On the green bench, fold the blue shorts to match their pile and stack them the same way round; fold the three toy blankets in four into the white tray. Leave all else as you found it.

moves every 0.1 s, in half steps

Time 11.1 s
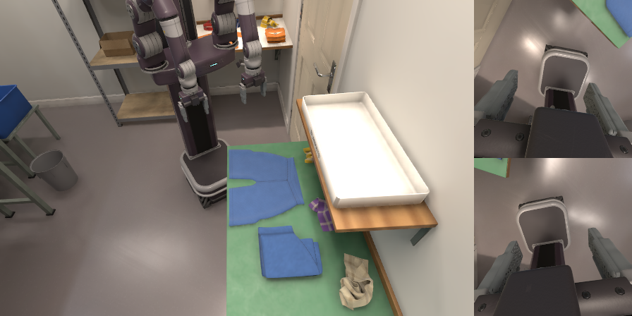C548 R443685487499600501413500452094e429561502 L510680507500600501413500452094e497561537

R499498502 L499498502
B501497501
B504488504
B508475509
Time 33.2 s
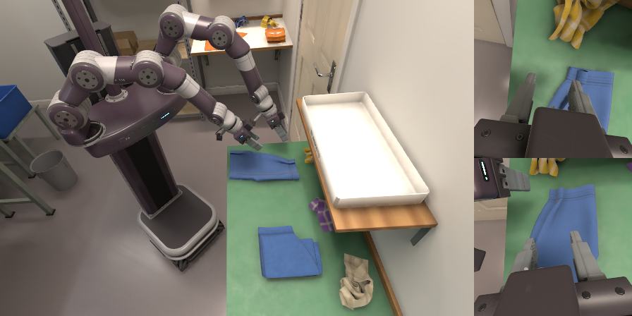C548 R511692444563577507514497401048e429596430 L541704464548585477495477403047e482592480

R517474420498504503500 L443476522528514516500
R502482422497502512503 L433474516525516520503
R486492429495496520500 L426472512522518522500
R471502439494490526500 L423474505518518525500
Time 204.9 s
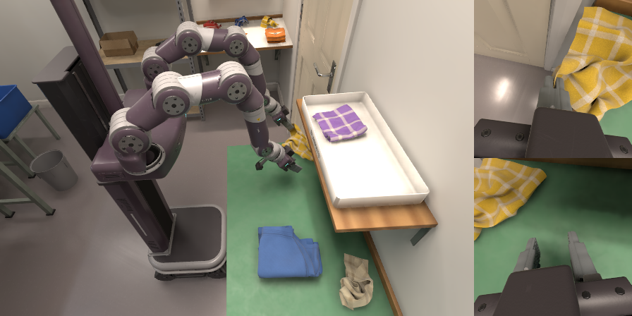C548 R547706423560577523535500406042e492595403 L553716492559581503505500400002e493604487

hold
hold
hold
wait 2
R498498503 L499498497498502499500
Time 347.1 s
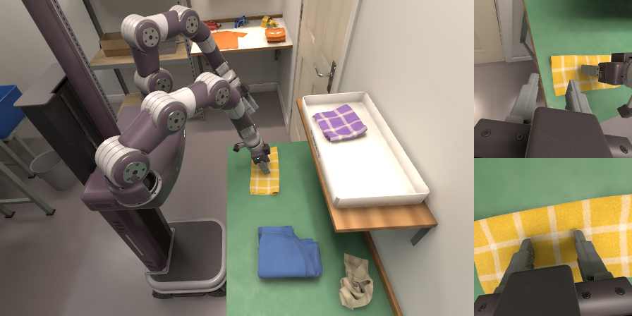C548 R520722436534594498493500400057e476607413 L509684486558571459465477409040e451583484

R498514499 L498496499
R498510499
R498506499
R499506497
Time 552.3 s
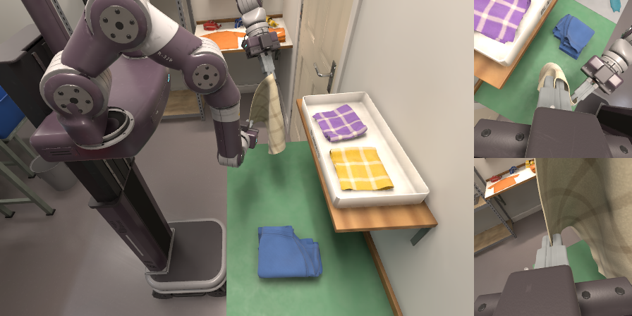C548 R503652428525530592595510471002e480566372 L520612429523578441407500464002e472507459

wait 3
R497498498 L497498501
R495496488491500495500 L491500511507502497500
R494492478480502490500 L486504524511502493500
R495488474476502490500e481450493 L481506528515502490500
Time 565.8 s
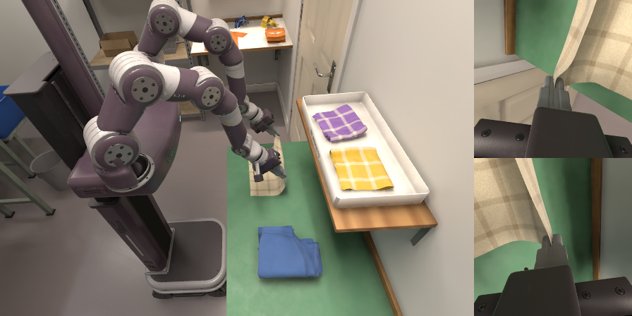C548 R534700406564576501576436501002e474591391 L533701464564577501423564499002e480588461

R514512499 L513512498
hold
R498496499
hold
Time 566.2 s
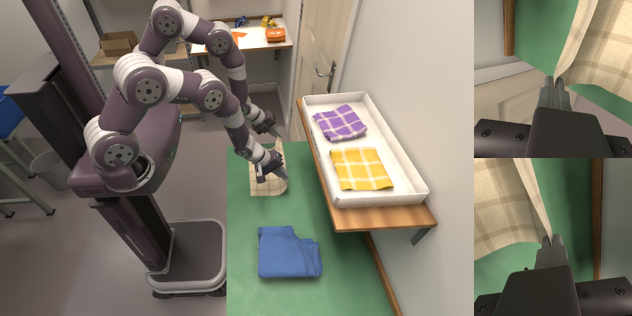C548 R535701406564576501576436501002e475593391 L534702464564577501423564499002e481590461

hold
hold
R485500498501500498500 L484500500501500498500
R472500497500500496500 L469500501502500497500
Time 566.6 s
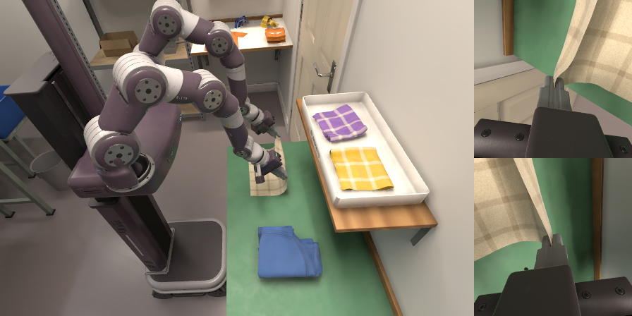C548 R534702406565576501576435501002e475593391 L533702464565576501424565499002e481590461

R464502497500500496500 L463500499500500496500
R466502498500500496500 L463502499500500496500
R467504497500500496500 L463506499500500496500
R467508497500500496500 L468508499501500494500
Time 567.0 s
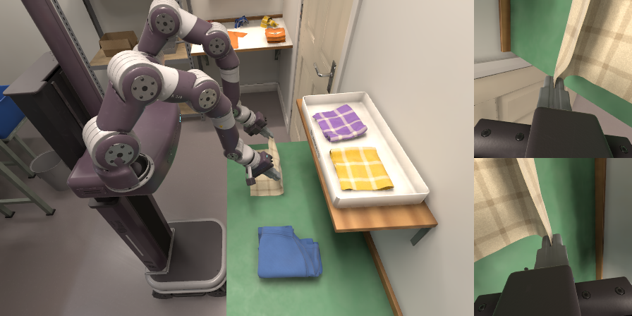C548 R527702406567574501574433501002e471593393 L525703464567574502426567499002e479591461

R469510498500500496500 L468510499500500496500
R470512499499500495500 L468512499499500495500
R469514498499500495500 L468514499500500493500
R469516498501500494500 L468516499501500494500
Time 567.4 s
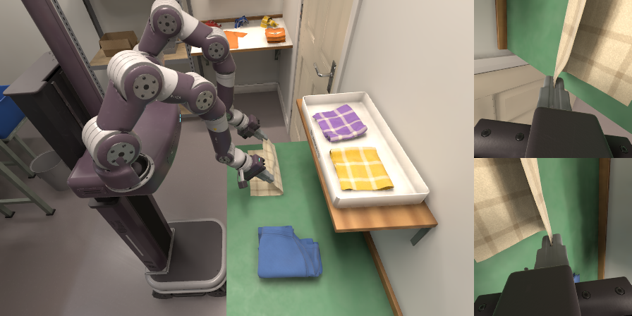C548 R521705406570571501571430501002e468596395 L519706464570571501429570499002e477595463

R470516499501500494500 L468516499501500494500
R472518497501500494500 L470516499501500494500
R473518498500500493500 L470518499500500493500
R473518498e479526504 L472518500e496520507
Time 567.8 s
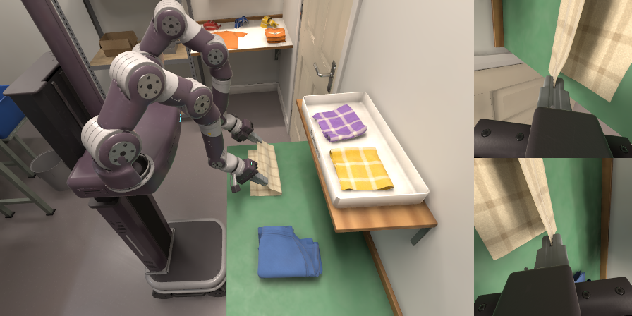C548 R515709405573568501568427501002e465601397 L513710464573569501431573499002e476600464

R473520498500500496500 L472520500501500494500
R473520498501498494500 L473520498501500494500
R473522498 L475522499501500494500
R475524499500500496500 L475524499500500496500
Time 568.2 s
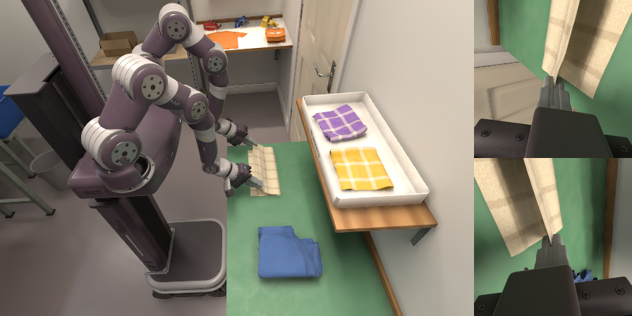C548 R510714405575566502566425501002e461606398 L508715464575566502434575499002e474607465

R475526499500500496500 L475524499500500496500
R478524498500500496500 L478522498500500496500
R485514498499500497500 L485514498
hold
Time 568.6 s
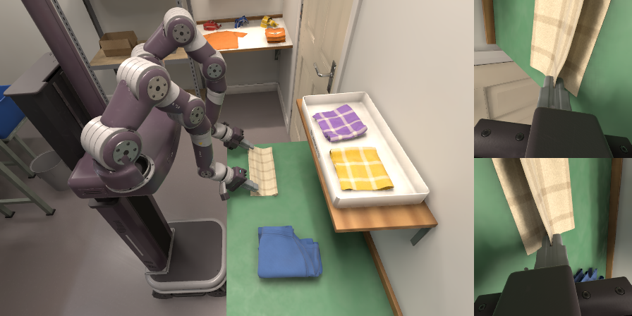C548 R507718405577564501564423501002e458612400 L504719464577564502436577499002e472614466

hold
hold
hold
R501486498 L503482499500500500500
R505472499501500503500 L505468499499500502500
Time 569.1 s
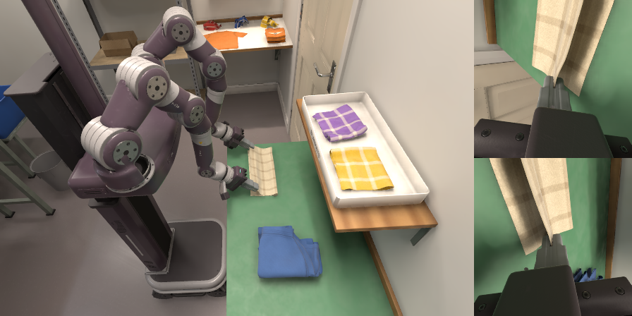C548 R507717405576564501564423501002e458611400 L505717464576565502435576499002e472612466

R511466497 L508464498500500504500
R513466498500500504500 L513466498
R515468498 L515468498501500503500
R519470500500500504500 L517470499500500504500
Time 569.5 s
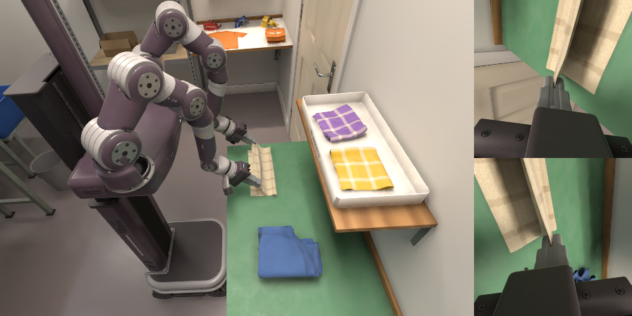C548 R509711405575567501567425501002e460603398 L507711464575567502433575499002e474604465

R522470499500500504500 L520470498500500504500
R524470498500500504500 L523470500500500504500
R526478499500502504500 L526476499501500505500
R529484498500500504500 L529484498501500505500
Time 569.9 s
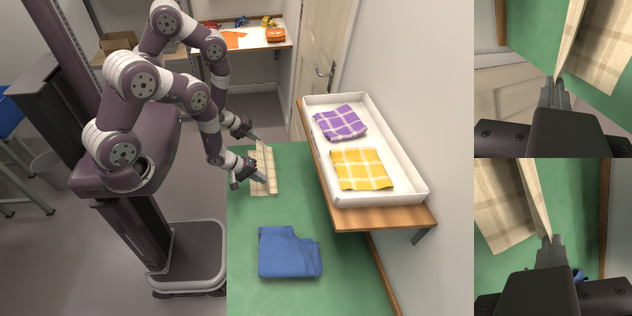C548 R515705405572570501570428501002e463597396 L513705464572570502430572499002e475596464

R533492499500500504500 L535492500500500504500
R536498498 L538498499
R529504498 L529502498499500502500
R517508499500500500500 L515508498501500503500
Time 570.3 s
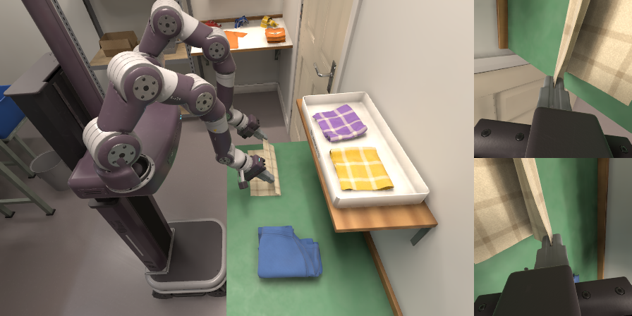C548 R522706405570571501571430501002e468597394 L520706464570572501429570499002e477595463

R500518500 L498518499
R487526499 L487526499501500498500
R475526499500500496500 L477526500500500496500
R470522499 L472522500500500493500
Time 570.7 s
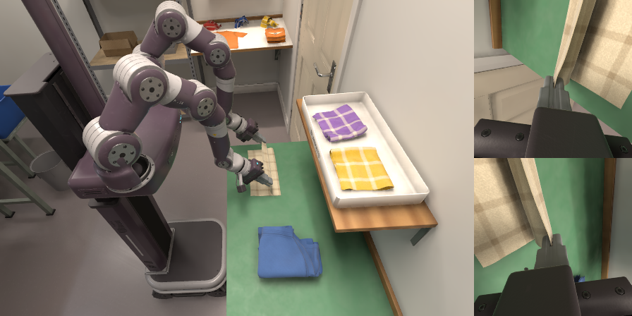C548 R520711405571570501570429501002e467602395 L517711464571571502429571499002e478600463

R470520499501500494500 L469520498
R472520497501500494500 L470520499501500494500
R473520498501500494500 L470520499501500494500
R472522500499500495500 L473522498500500493500
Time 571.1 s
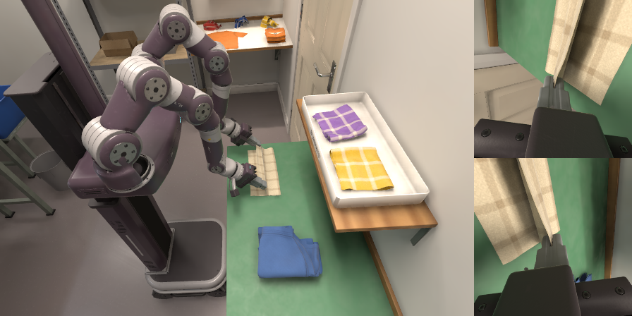C548 R514715405574567501567426500002e464607398 L512715464574568502432574499002e476606464

R472522497499500495500 L473522498501500494500
R475520499500498496500 L475520499500500496500
R483514497 L484512500
R494504499501500498500
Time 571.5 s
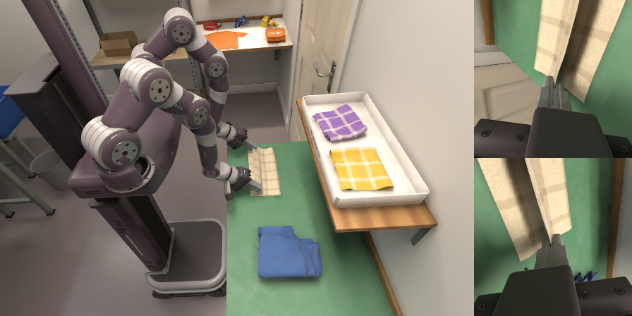C548 R510719405576566501566424501002e461612399 L508719464575566501434575499002e474612465

hold
L499498497
hold
hold
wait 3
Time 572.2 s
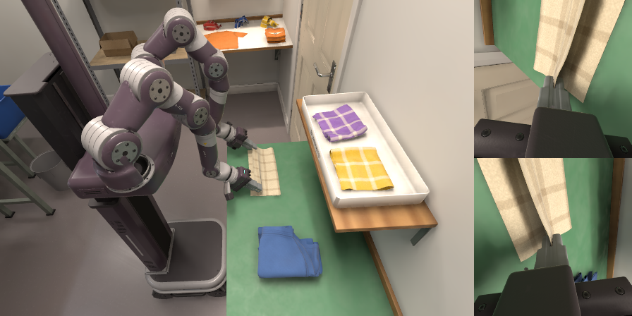C548 R510719405576565501565424501002e461612399 L508719464575566502434575499002e474613465

Re512500514
Re522498522
R497500498 L498498499501500498500
R494504499 L494502499
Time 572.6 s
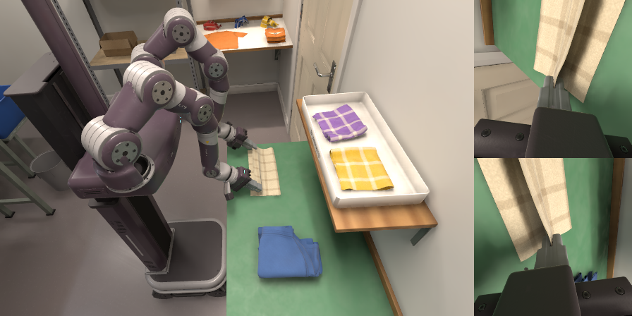C548 R510719405576565501565424501002e464612402 L508719464575566502434575499002e474613465

R489508498499500497500 L489506498499500497500
R487508499 L487508499500500496500
R487508499500500496500 L487508499
R488508497 L487508499
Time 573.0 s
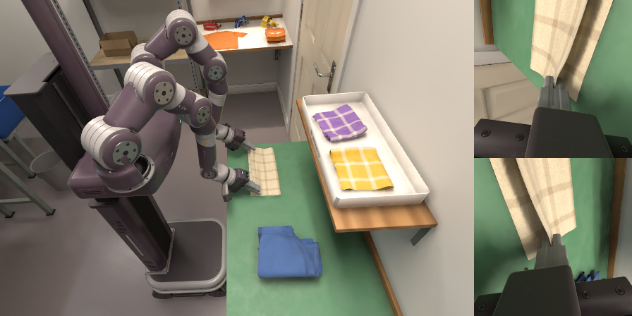C548 R508721405577564501564423501002e462615403 L506721464577564502436577499002e473616466

R488508497 L487508499499500497500
R487510499501500498500 L487510499
R488510497 L488508497501500498500
R494504499 L492504498501500498500
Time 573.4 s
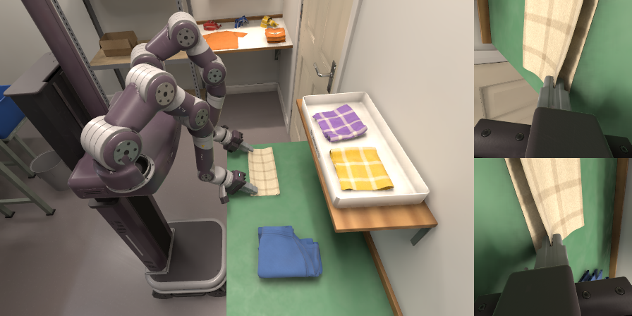C548 R506723405578563501563422501002e460618404 L503723464577563502437577499002e472619466

L497500498
hold
R498498499499500497500
hold
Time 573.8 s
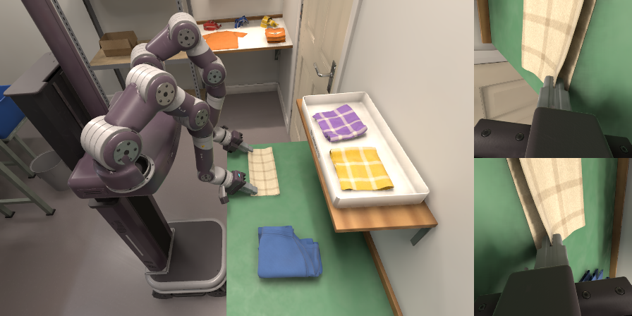C548 R506723405578563501563422501002e460618404 L503723464578563502437578499002e471619467

hold
Re513498513
hold
hold
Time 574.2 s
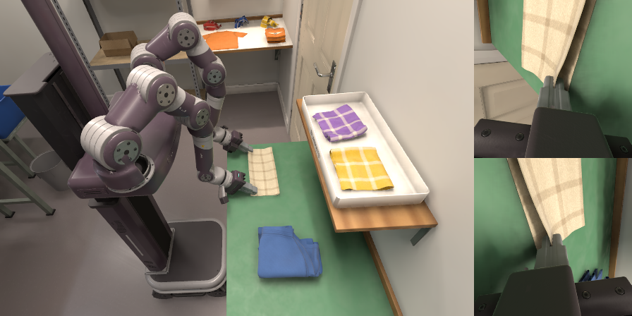C548 R506723405578563501563422501002e460618405 L503723464578563502437578499002e471619466

hold
R499496497500500500510e507498504 L501496498501500498510
R501494498500500500511e507496504 L501494498501500498511
R499496497e504496500 L499498497
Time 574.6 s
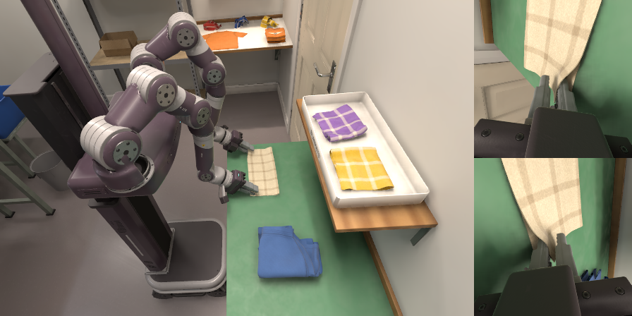C548 R506723405578562501562422501013e461617406 L504723464578562502438578499012e471619466

R501496498e503496499 L501496498
R502498497e504498498 L500496500
R500498493e503500495 L500498504
R498498485e507500492 L497498512
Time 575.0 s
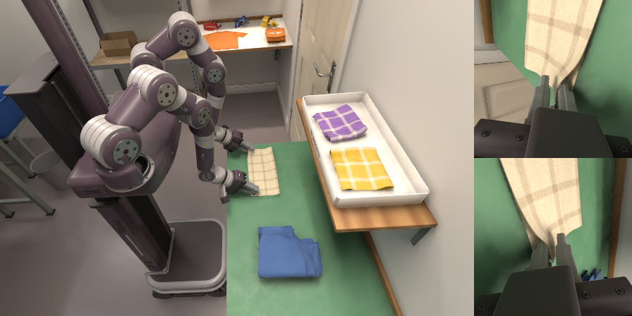C548 R506722405578563501563422501013e462617405 L504722464578563502437578499013e471618467

R499496478 L498496520
R498498471 L498498527
R499498467 L498498531
R499496467 L497496533
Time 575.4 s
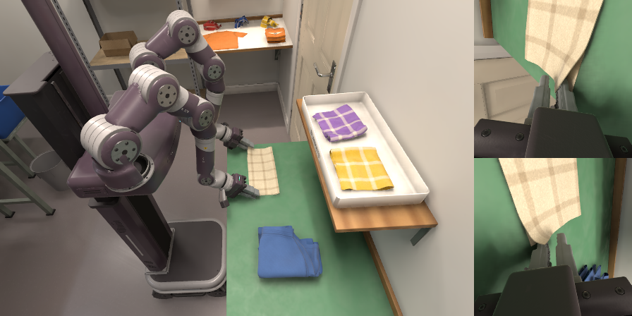C548 R506722400578563501563422501013e464617402 L504722470578563502437578499013e470618473

R498490468502502501505 L495490532500500500506
R497472473509512505500 L493476531
R498458480512520507500 L493466528
R499468490511516504500 L497474517
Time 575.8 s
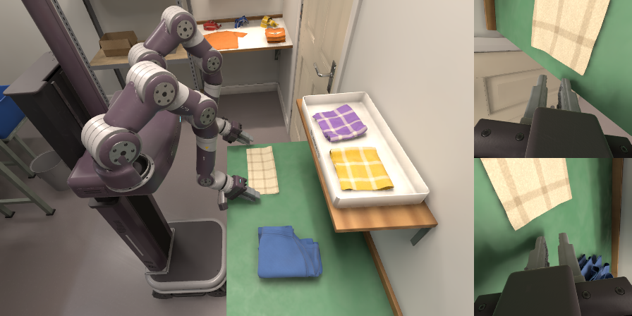C548 R506717394576565499565424493018e466611400 L503718476578563502437578499019e467614481

R499486495 L499488506
hold
hold
hold
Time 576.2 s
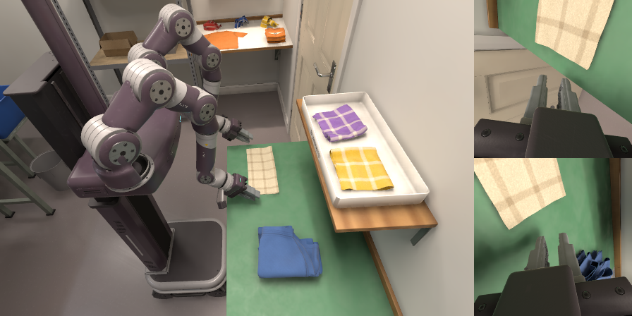C548 R506716394575566498565425489018e467609399 L503717477578563501437578499019e467613482

hold
R498488503507512504505 L497486505501500505503
R499476506514522508509 L497474512501500510504
R500470512519528511500 L497468517500500512500
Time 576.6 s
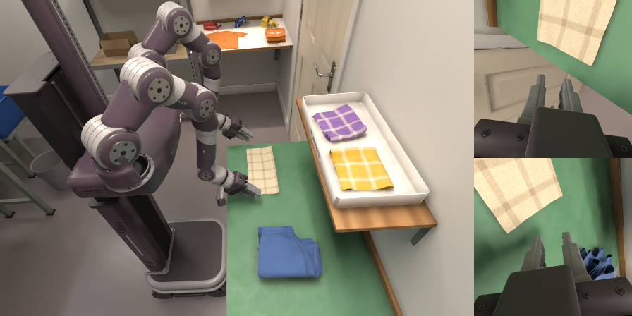C548 R506713395573568495566427480027e466605400 L503715478576565502435576499023e467609483

R500474512519528511505 L495470516498500511503
R501476514519528511500 L495470516501500510500
R500480516519528511504 L496472514501500510500
R499484518519528511500 L496472514500500512500
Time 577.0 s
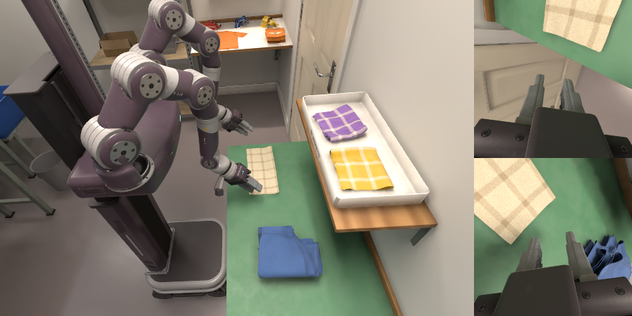C548 R506709398566575491565437457036e466596402 L502709482571571502429571499026e467599485

R499486521517528510505 L496472514500500512504
R498490522517528510500 L496472514500500512500
R498496522519528511504 L496472511499500509500
R499498525519528511500 L496474511499500509500
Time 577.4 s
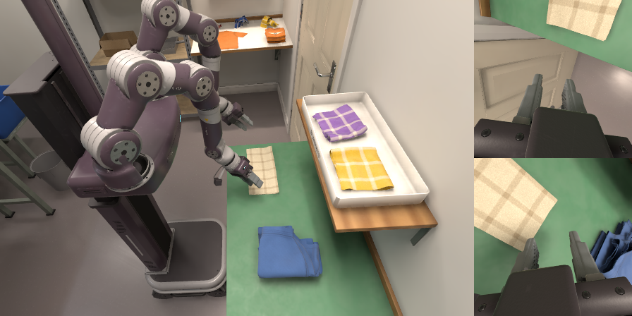C548 R506707403558581488558449437045e467592403 L502704485565576502424565499030e466590486

R500500528519528511503 L496474511500500507504
R498504531519528511500 L497474510500500507500
R496506535519528511504 L497474510500500507500
R496504537519528511500 L497476510500500507500
